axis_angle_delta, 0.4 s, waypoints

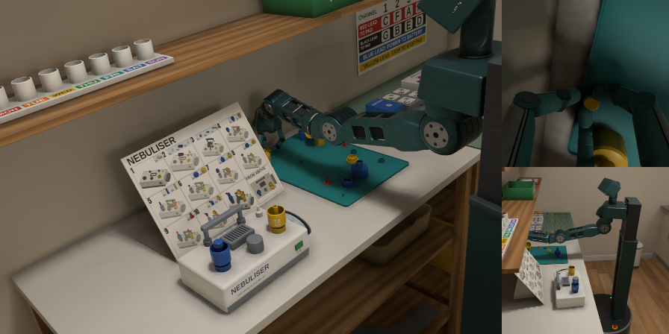R 795 57 20, 24 -4 -97, -96 12 -24, 19, tips 0 -16 149, 17 10 151, -16 9 151. Base. Camera -641 886 827, 78 -41 -47, -52 -84 -13

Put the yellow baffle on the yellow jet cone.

position: 0.0 0.0 1.1; gripper: 0.4; thumb: 0.0 0.1 0.0; index: -0.7 -0.4 -0.3; middle: 0.6 -0.4 -0.3
base: 0.0 0.0 0.0
